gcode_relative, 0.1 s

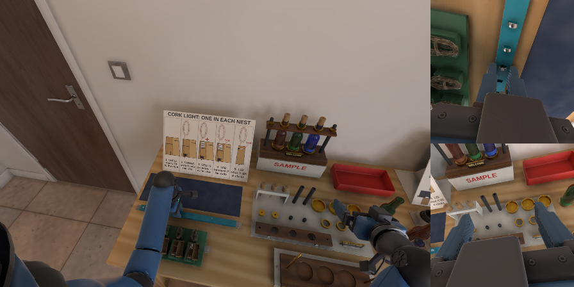R 452 -328 303, 82 0 -57, 0 -100 0, 94. L 470 237 27, 0 -9 -100, 100 0 0, 19. Base. Camera 108 14 866, 67 12 -73, 18 -98 0

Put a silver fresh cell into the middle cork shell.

T2 G91 G1 X0.0 Y0.0 Z0.0 A0.0 B0.0 C0.0 S9.8
